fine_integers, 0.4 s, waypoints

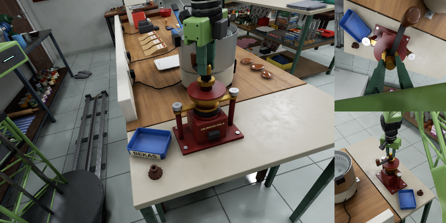R 862 -47 236, 0 0 -100, 67 74 0, 26. Base. Camera 788 -480 461, -8 78 -62, 99 0 -13
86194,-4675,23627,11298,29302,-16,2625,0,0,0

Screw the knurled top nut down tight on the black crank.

86126,-4710,23621,20404,23883,-27,1851,0,5,-1
